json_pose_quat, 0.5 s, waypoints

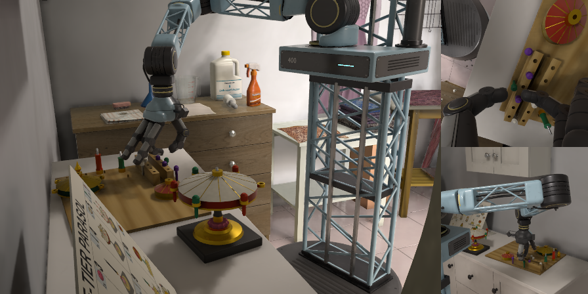R 570 -197 875, 1 1 -100, 100 10 1, 23, tips 0 -24 158, 30 123 159, 0 22 160, -30 125 157. Base. Camera 1205 898 1283, -58 -76 -30, -79 61 -2
{"arm": {"position": [0.570, -0.197, 0.875], "rotation": [0.001, -0.671, -0.741, -0.005], "gripper": 0.023, "thumb": [0.000, -0.024, 0.158], "index": [0.030, 0.123, 0.159], "middle": [0.000, 0.022, 0.160], "ring": [-0.030, 0.125, 0.157]}, "base": [0.000, 0.000, 0.000]}

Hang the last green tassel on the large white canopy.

{"arm": {"position": [0.571, -0.198, 0.850], "rotation": [0.000, -0.674, -0.739, -0.002], "gripper": 0.024, "index": [0.030, 0.125, 0.156], "middle": [0.000, 0.022, 0.159]}}
